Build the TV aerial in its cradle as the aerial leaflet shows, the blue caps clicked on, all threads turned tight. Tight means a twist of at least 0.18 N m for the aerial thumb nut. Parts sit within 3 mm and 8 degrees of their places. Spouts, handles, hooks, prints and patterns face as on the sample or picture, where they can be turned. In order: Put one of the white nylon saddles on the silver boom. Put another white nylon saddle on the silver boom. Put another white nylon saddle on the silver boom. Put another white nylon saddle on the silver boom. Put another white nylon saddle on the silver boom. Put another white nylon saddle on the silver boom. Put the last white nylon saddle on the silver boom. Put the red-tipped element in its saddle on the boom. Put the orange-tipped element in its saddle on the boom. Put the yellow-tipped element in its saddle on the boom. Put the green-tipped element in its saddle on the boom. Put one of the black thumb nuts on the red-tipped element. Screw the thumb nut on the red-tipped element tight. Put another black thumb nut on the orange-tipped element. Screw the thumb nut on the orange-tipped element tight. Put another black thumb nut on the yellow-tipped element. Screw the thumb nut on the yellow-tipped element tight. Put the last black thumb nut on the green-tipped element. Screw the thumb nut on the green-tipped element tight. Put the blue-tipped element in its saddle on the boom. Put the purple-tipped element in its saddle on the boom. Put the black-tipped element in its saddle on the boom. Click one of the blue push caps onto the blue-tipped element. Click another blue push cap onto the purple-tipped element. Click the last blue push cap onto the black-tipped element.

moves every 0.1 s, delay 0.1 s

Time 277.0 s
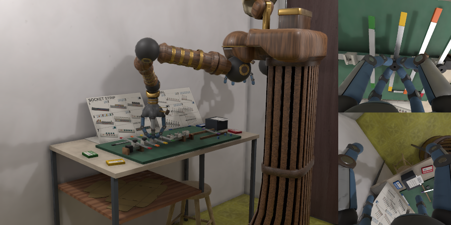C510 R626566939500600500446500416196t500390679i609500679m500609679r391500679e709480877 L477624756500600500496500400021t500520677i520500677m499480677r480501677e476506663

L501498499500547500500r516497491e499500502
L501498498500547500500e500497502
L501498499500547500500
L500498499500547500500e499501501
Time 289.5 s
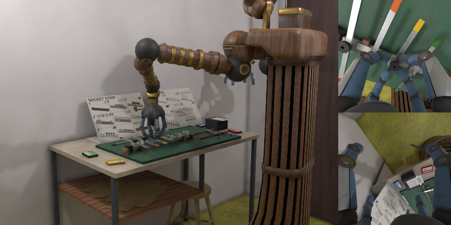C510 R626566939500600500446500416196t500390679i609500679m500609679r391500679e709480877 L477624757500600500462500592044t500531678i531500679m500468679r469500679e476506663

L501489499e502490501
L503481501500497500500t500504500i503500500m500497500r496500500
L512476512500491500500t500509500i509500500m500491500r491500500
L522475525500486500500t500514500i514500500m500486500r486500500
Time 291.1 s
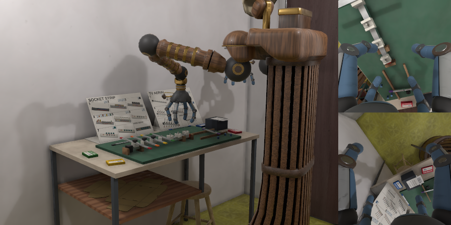C510 R626566940500600500446500416196t500390679i609500679m500609679r391500679e709479877 L516611806500600499408500539119t500570679i569500679m500431679r431500679e476500722

L534500539501482500500e517508549
L534501539501482500500e519508547
L534502540501483500500e521509546
L533504539501483500500e523511545
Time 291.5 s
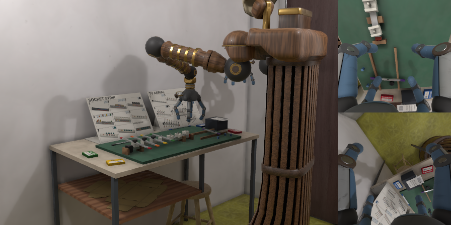C510 R626566939500600500446500416196t500390679i609500679m500609679r391500679e709479877 L532611827500600499400500509119t500570679i569500679m500431679r431500679e483503743

L530507535501484500500e522511539
L526508529501486500500e521512534
L519507521501490500500e516511525
L512506513501494500500e511507516
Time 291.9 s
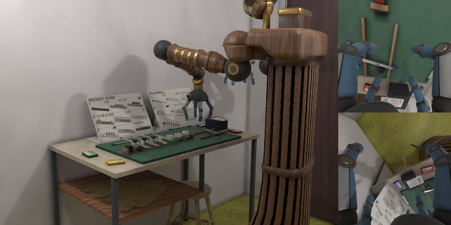C510 R626566940500600500446500416196t500390679i609500679m500609679r391500679e709479877 L545614843500600499401500484119t500570679i569500679m500431679r431500679e493507761

L505503505501497500500e506506509
L501500501e502503503
hold
L501499498
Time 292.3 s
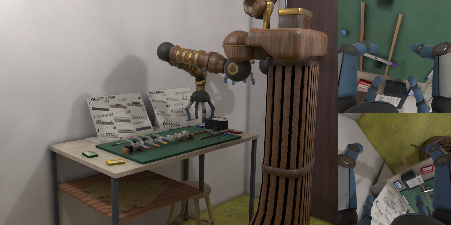C510 R626566939500600500446500416196t500390679i609500679m500609679r391500679e709479877 L548616847500600500402500478119t500570679i569500679m500431679r431500679e495509765

L501501498
L500509500
L499518501501499499500
L499526501e501517505
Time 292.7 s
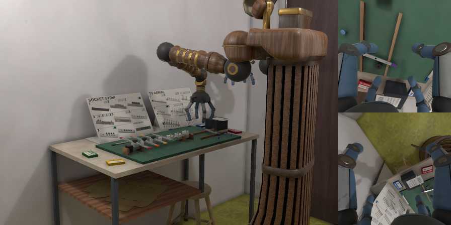C510 R627566939500600500446500416196t500390679i609500679m500609679r391500679e709479877 L548618848500600500402500478119t500570679i569500679m500431679r431500679e495510766

L499530500
L500527499
L500522498
L500516498
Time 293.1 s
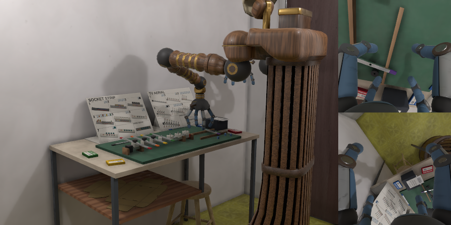C510 R626566940500600500446500416196t500390679i609500679m500609679r391500679e709479877 L548630848501600500403501478119t500570679i569500679m500431679r431500679e496518767

L500511498
L500507499e504503505
L501506499e504503505
L503503498
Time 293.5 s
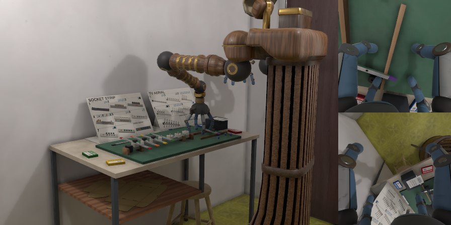C510 R626566939500600500446500416196t500390679i609500679m500609679r391500679e709479877 L548636848501600500403501478119t500570679i569500679m500431679r431500679e496521768

L504501497
L507499496
L509499496
L510499496
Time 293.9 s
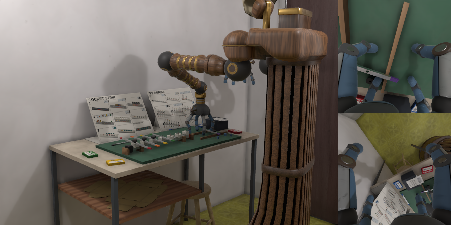C510 R626566939500600500446500416196t500390679i609500679m500609679r391500679e709479877 L550637848501600501403501478119t500570679i569500679m500431679r431500679e496522769

L510499495
L510499495
L508499496
L506499497
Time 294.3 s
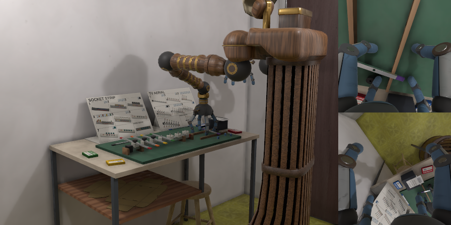C510 R626566939500600500446500416196t500390679i609500679m500609679r391500679e709479877 L554637846501600501403501478119t500570679i569500679m500431679r431500679e497522770

L503498498
L501491499e503495503
L501482499t500497500i497500500m500503500r503500500e502488501
L506471499500501500500t500492500i492500500m500508500r508500500e503484501
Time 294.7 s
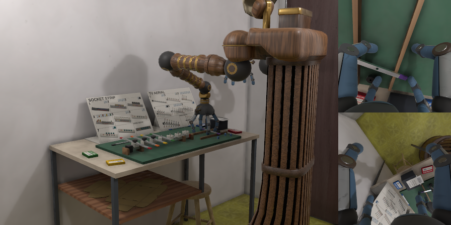C510 R626566939500600500446500416196t500390679i609500679m500609679r391500679e709479877 L556636846501600501403501478119t500570679i569500679m500431679r431500679e498520770

L514465500500503500500t500488500i488500500m500512500r512500500e506483504
L527467502500507500500t500488500i488500500m500512500r512500500e513484511
L537474503500510500500t500488500i488500500m500512500r512500500
L539482503500510500500t500488500i488500500m500512500r512500500
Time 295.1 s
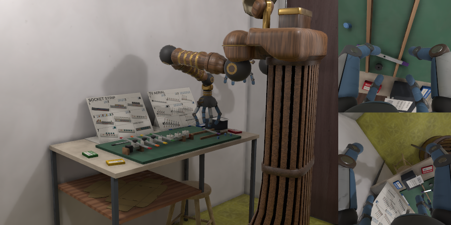C510 R626566939500600500446500416196t500390679i609500679m500609679r391500679e709479877 L562622847501600501401501483097t500558679i559500679m500441679r441500679e500512772

L534487503500508500500t500488500i488500500m500512500r512500500
L525492501500506500500t500488500i488500500m500512500r512500500
L517494500500504500500t500488500i488500500m500512500r512500500e512498510
L508497500t500488500i488500500m500512500r512500500
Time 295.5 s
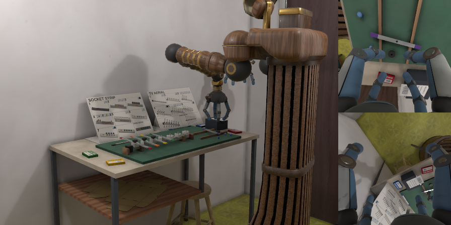C510 R627566940500600500446500416196t500390679i609500679m500609679r391500679e709479877 L577617849500600501400500495068t500543679i544500679m500456679r455500679e507511778

Lt500489500i487500500m500512500r512500500
Lt500497499i494500498m500505498r506500498
L500499498t500488494i481500491m500519491r519500491
Lt500498500i497500500m500504500r504500500
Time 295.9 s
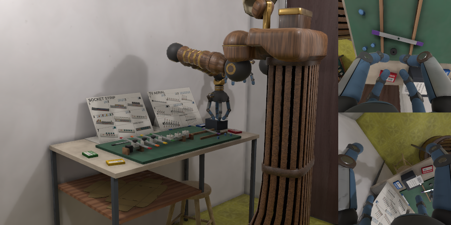C510 R626566939500600500446500416196t500390679i609500679m500609679r391500679e709479877 L578616849500600500400500497042t500530679i531500679m500469679r469500679e509510779

Lt500493497i489500496m500510496r510500496
Lt500486493i479500489m500520489r520500489
Lt500503502i503500502m500497502r497500502
Lt500499500i497500499m500503499r503500499
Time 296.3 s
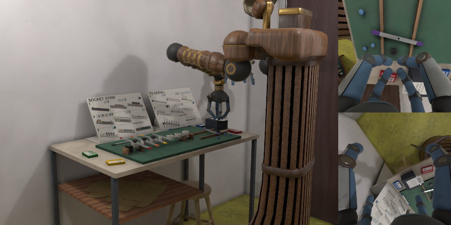C510 R626566939500600500446500416196t500390679i609500679m500609679r391500679e709479877 L579616849500600500400500497017t500520674i516500672m500483672r483500672e509510779

Lt500511506i516500508m500485508r485500508
hold
hold
L500499495500504500500
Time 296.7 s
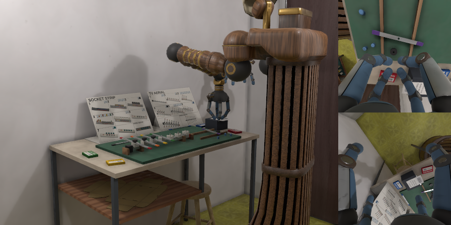C510 R626566939500600500446500416196t500390679i609500679m500609679r391500679e709479877 L579616849500600500400500497026t500524677i521500676m500478676r479500676e509510779

L500499493500507500500
L499500494
hold
hold
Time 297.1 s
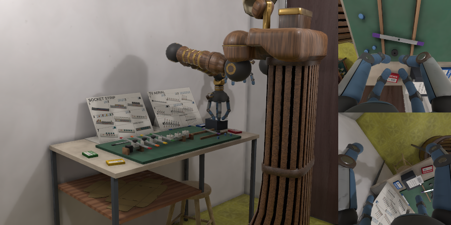C510 R626566939500600500446500416196t500390679i609500679m500609679r391500679e709479877 L578616848500600500400500503036t500528679i528500679m500472678r473500678e508510778

L501499499
hold
hold
L500509499
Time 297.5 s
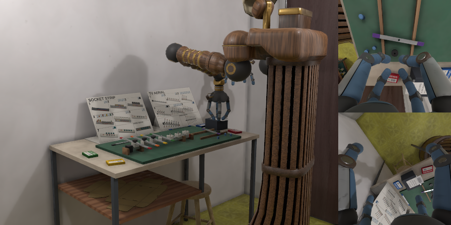C510 R626566939500600500446500416196t500390679i609500679m500609679r391500679e709479877 L578616847500600500400500503036t500528679i528500679m500472678r473500678e508510778

L500520499500501501500e504513506
L501529499e506517508
L501532499500500500500e505520507
L500530498e503520505
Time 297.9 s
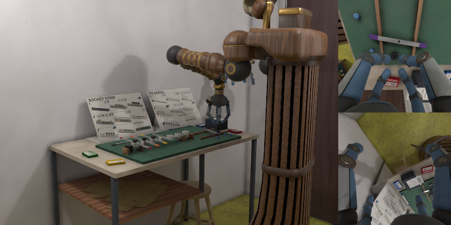C510 R626566939500600500446500416196t500390679i609500679m500609679r391500679e709479877 L578624848500600500400500504036t500528679i528500679m500472678r473500678e509515780

L500524498e504516505
L500517498
L500511498t500497500i498500500m500502500r502500500
L501505499t500492500i492500500m500507500r507500500
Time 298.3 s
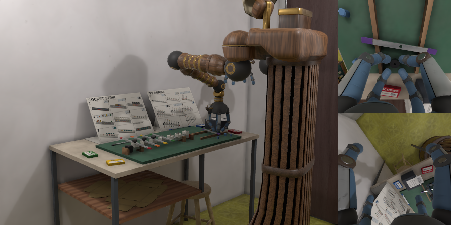C510 R626566939500600500446500416196t500390679i609500679m500609679r391500679e709479877 L578636847500600500400500504036t500528679i528500679m500472678r473500678e510521782

L501502499t500488500i489500500m500511500r511500500
Lt500492500i489500500m500511500r511500500
Lt500498498i496500497m500504497r504500497
Lt500493494i489500492m500511492r510500492
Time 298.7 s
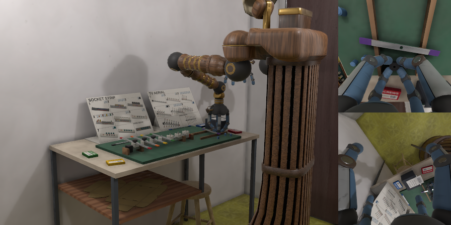C510 R626566939500600500446500416196t500390679i609500679m500609679r391500679e709479877 L578637848500600500400500504023t500520680i521500680m500478680r479500680e510523782

Lt500489492i483499489m500517489r516500489
L500498499i484499491m500516491r515500491
L500488498500499500500m500515492
L500478498500497500500m499515492r514500493
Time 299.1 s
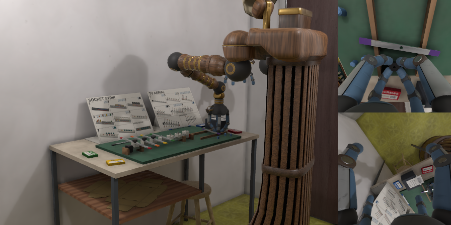C510 R626566940500600500446500416196t500390679i609500679m500609679r391500679e709479877 L578637848500600500400500504021t500519678i520501678m500479678r480500677e510523782

L497469496500491500500t500491495e496482495
L494465493500485500500e494476492
L489466489500482500500e489477487
L483471483500481500500e486479483
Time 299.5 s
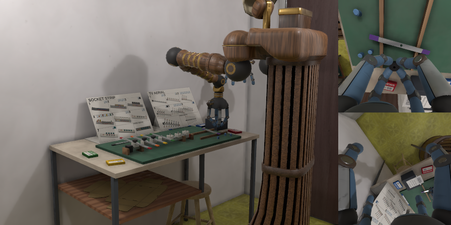C510 R626566939500600500446500416196t500390679i609500679m500609679r391500679e709479877 L577625846500600500400500490021t500519678i520501678m500479678r480500677e507514779

L478476479500481500500e483481479
L475482477499482500500e482483477
L473487476499482500500e481486475
L472491475500481500500e481489474
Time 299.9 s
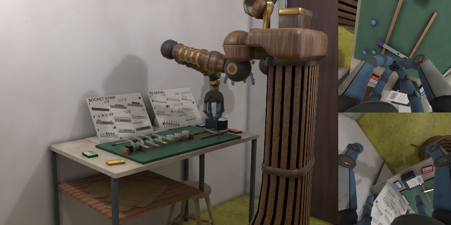C510 R626566939500600500446500416196t500390679i609500679m500609679r391500679e709479877 L568614838500600501407500462021t500519678i520501678m500479678r480500677e500505769

L472495474500481500500e481491473
L471497474499482500500i485498491r514501492e483493474
L471498474499482500500e484493473
L471499474500481500500e485493472
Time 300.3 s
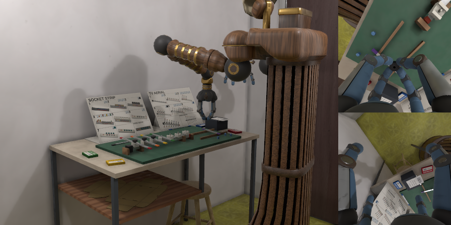C510 R626566939500600500446500416196t500390679i609500679m500609679r391500679e709479877 L557612828500600501420500440021t500519678i520501678m500479678r480500677e491499756

L471500474500481500500e485493471
L471500473499482500500e487494472
L472499473499482500500e488494471
L472499474500482500500e484504466
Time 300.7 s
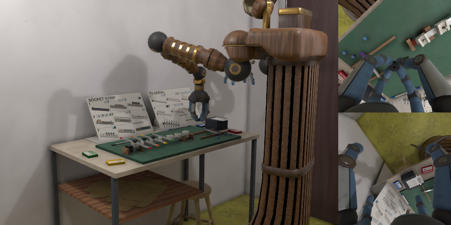C510 R626566939500600500446500416196t500390679i609500679m500609679r391500679e709479877 L542612816500600500443500418021t500519678i520500678m500479678r480500677e484495742

L471499474500482500500e481512462
L471500474500481500500e485509464
L472500474500481500500e490500467
L472499475500482500500e493496468
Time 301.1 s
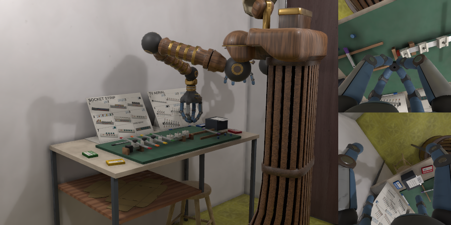C510 R626566939500600500446500416196t500390679i609500679m500609679r391500679e709479877 L530612804500600500469500405021t500519678i520500678m500479678r480500677e477497725

L472499474499482500500e495494469
L472500474499481500500
L471500474500481501500
L471501473500482501500e494507463
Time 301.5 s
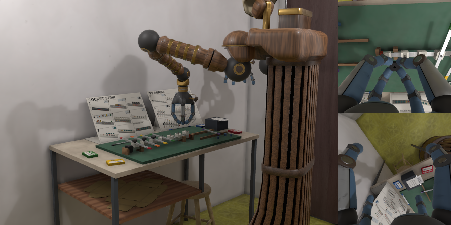C510 R627566939500600500446500416196t500390679i609500679m500609679r391500679e709479877 L517612793500600500497500400021t500519678i520500678m500479678r480500677e475495710

L471501473500482500500e493516461
L471502474500481500500i485499492m499516491r514501492
L471503474500481500500
L472504475500482500500
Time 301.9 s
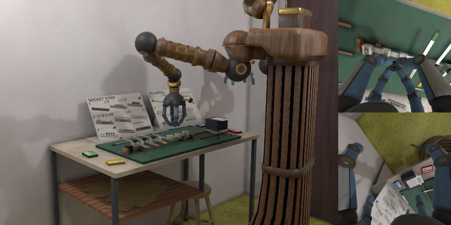C510 R626566939500600500446500416196t500390679i609500679m500609679r391500679e709479877 L506612783500600500522500403021t500519678i520500678m500479678r480500677e473498692

L473506475499482500500e502500474
L474508476499482501500e502500476
L479508480500486501500e502502482
L485506486500490500500
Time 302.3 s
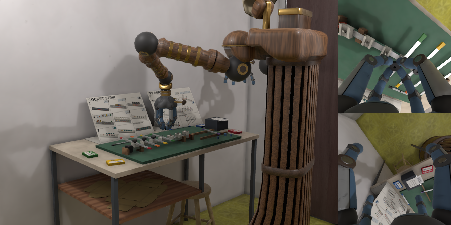C510 R626566939500600500446500416196t500390679i609500679m500609679r391500679e709479877 L492615771500600500552500415021t500520678i520500678m500479678r480501677e474499679

L493503493500494500500
L499501497
hold
hold
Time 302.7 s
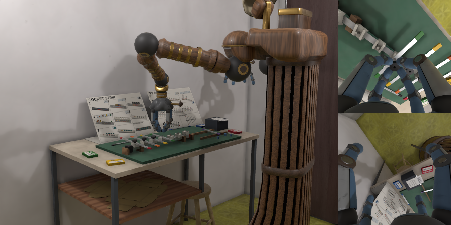C510 R626566939500600500446500416196t500390679i609500679m500609679r391500679e709479877 L488617768500600500560500420021t500520678i520500678m500479678r480501677e475500675

L500500498
L500502498
L501504498
L501505499
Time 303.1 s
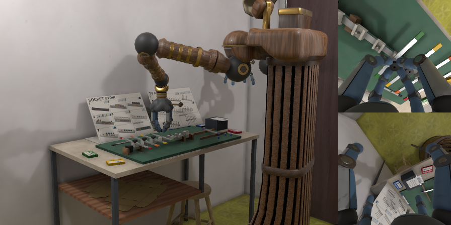C510 R626566939500600500446500416196t500390679i609500679m500609679r391500679e709479877 L488618767500600500560500420021t500520678i520500678m500479678r480501677e475500675

L501505499
L501505498
L500505498
L500505498
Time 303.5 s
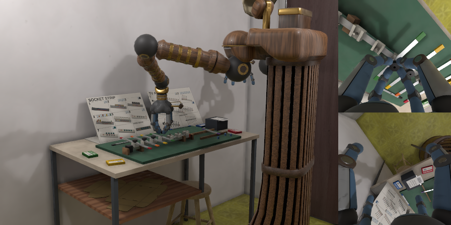C510 R626566939500600500446500416196t500390679i609500679m500609679r391500679e709479877 L489620767500600500560500420021t500520678i520500678m500479678r480501677e474502676

L500505498
L501505499
L501505499
L500504499
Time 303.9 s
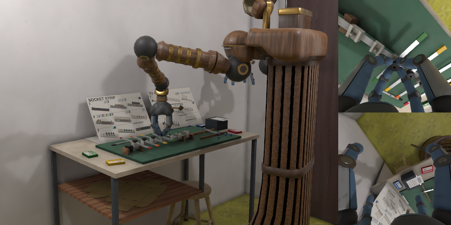C510 R626566939500600500446500416196t500390679i609500679m500609679r391500679e709479877 L489623767500600500560500420021t500520678i520500678m500479678r480501677e474504676

hold
L500500498
Li486500493r514500493
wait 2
L501500499
hold
L500500499500506500500t500489494i484500491m499517490r516500491
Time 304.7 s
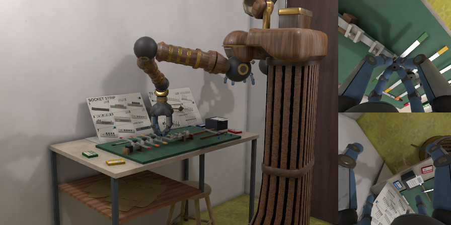C510 R626566939500600500446500416196t500390679i609500679m500609679r391500679e709479877 L488623767500600500560500420021t500520678i520500678m500479677r479501677e474504676

L500500498500524500500m499518490r517500491
L500500498501539500500t500488494e500501500
L500500499501545500500m500518490
L500500499500547500500e500498504
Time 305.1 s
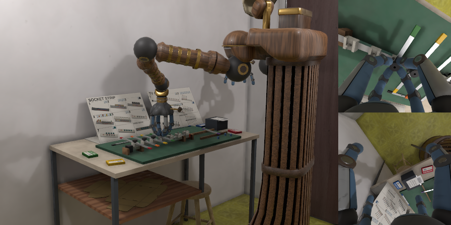C510 R626566939500600500446500416196t500390679i609500679m500609679r391500679e709479877 L488623767500600500539500408021t500520678i520500677m499480677r480501677e474504676

L500500499500547500500
L501499499500546501500e500499504
L501499499500546500500
L500500499500547500500e499500502
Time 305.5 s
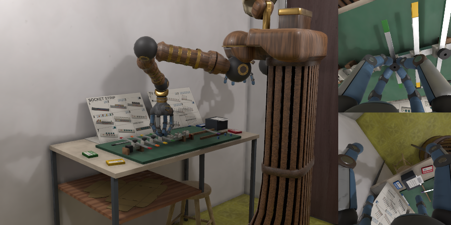C510 R626566939500600500446500416196t500390679i609500679m500609679r391500679e709480877 L488623767500600500461500408021t500520678i520500677m500480677r480501677e474504676

L500499499501547500500
L501499499500546500500e500498503
L501499499500546500500
L501499499500547500500e500499503
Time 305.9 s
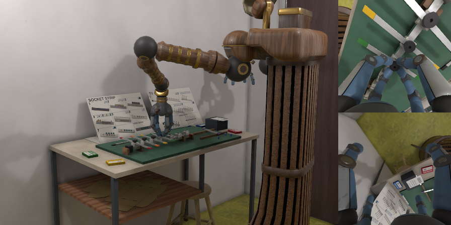C510 R626566939500600500446500416196t500390679i609500679m500609679r391500679e709480877 L488623767500600500414500448021t500520678i520500677m500480677r480501678e474503677

L501499499501547500500
L501499499501546500500e500500502
L500499499500546500500
L500499499500546500500e499501502
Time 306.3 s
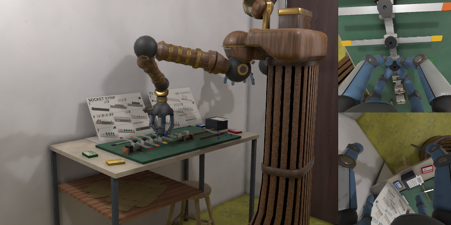C510 R626566939500600500446500416196t500390679i609500679m500609679r391500679e709480877 L488623767500600500403500526021t500520678i520500677m500480677r480501678e474503677

L500499499500546500500
L500499499500547500500e500498503
L501499498500547500500t500493496i490501495m500511494r510500494
L501499498500546500500t500499499i498500499m500502499r502500499e500499502
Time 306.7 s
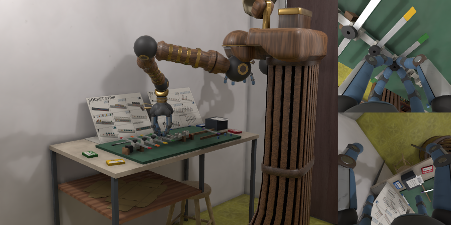C510 R626566939500600500446500416196t500390679i609500679m500609679r391500679e709479877 L488623768500600500436500577021t500520678i520500677m500479677r480501678e474502677

L500498499500540500500t500501500i501500500m500499500r499500500
L500498499500523500500t500501500i501500500m500499500r499500500
Lt500502500i502500500m500498500r498500500
Lt500502499i502500499m500498499r498500499
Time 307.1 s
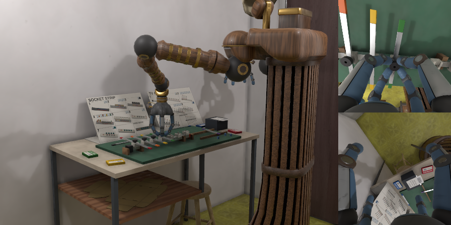C510 R626566939500600500446500416196t500390679i609500679m500609679r391500679e709479877 L488623768500600500496500600025t500522678i522500678m500477678r478501678e474502677

Lt500506500i505500500m500495500r495499500
L500500498501498500500
L500499498501483500500i504500501m500496501r496499501
L501498498500464500500e500500502
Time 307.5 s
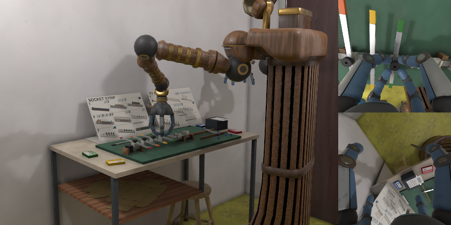C510 R626566939500600500446500416196t500390679i609500679m500609679r391500679e709479877 L488623767500600500495500600034t500527678i526500678m500473678r474500678e474502677

L501498499500455500500
L500499499500454500500e500498504
L500499499500455500500
L500498499500455500500
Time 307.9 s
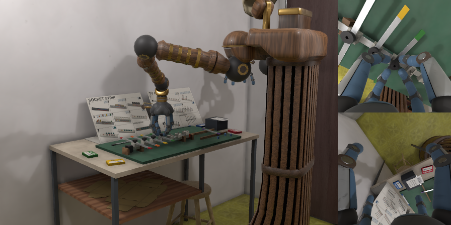C510 R626566939500600500446500416196t500390679i609500679m500609679r391500679e709480877 L488623767500600500438500578037t500528678i528500678m500472678r472500678e474502677

L501499498500454500500e499502500
L501500498500454500500e499499501
L500500499500454500500
L500499499500454500500e500500503
